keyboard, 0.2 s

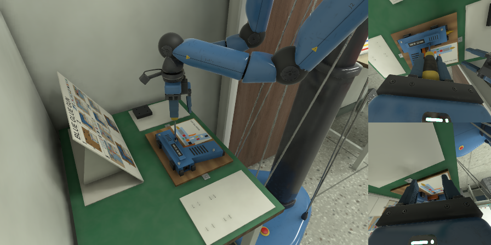R -16 605 842, 10 87 -49, 98 0 19, 60. L -38 468 655, 0 100 0, -2 0 100, 30. Base. Camera 1432, -1 62 78, 100 1 0

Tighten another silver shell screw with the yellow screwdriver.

L> x30
